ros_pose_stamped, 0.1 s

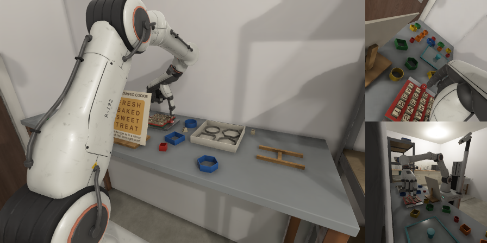R 655 230 892, 0 1 -100, -3 100 1, 78, tips 21 -1 177, 21 134 178, 9 62 105, -14 57 94, -31 55 84. Base. Camera -25 -268 1189, 81 44 -39, 47 -88 -2
pose: {position: {x: 0.6549, y: 0.2298, z: 0.8921}, orientation: {x: -0.013, y: 1.000, z: 0.006, w: 0.001}}
gripper: {position: 0.0776}
thumb: {thumb_x: 0.0214, thumb_y: -0.0013, thumb_z: 0.1770}
index: {index_x: 0.0215, index_y: 0.1335, index_z: 0.1784}
middle: {middle_x: 0.0086, middle_y: 0.0615, middle_z: 0.1053}
ring: {ring_x: -0.0138, ring_y: 0.0572, ring_z: 0.0936}
little: {little_x: -0.0306, little_y: 0.0554, little_z: 0.0842}
base: {forward: 0.0000, left: 0.0000, turn_left: 0.000}

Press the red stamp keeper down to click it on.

pose: {position: {x: 0.6540, y: 0.2366, z: 0.8850}, orientation: {x: -0.018, y: 1.000, z: 0.003, w: 0.003}}
gripper: {position: 0.0773}
thumb: {thumb_x: 0.0212, thumb_y: -0.0012, thumb_z: 0.1770}
index: {index_x: 0.0215, index_y: 0.1337, index_z: 0.1783}
middle: {middle_x: 0.0086, middle_y: 0.0615, middle_z: 0.1054}
ring: {ring_x: -0.0139, ring_y: 0.0570, ring_z: 0.0930}
little: {little_x: -0.0304, little_y: 0.0555, little_z: 0.0843}
base: {forward: 0.0000, left: -0.0001, turn_left: 0.000}
